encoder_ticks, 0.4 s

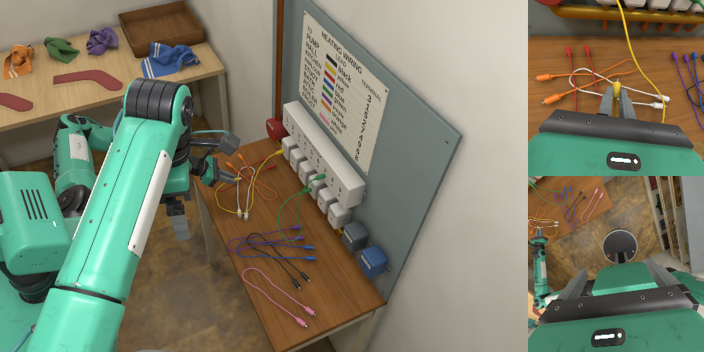R joints 160 13 -103 80 -24 107 -111, 348 5 1533, 0 0 -100, 0 -100 0, 110. L joints -64 72 32 101 79 -5 -6, 462 640 871, 81 -3 -58, -4 -100 -1, 14. Torso joints 690. Base. Camera 417 -467 2110, 10 66 -74, 99 -16 -1
3865,2195,873,2953,1779,3263,782,110,1316,2865,2416,3201,2943,1989,1985,14,690,0,0,2048

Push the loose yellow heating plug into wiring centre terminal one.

3864,2195,872,2953,1778,3262,781,110,1479,2740,2514,3303,2785,1662,2099,0,690,0,0,2048
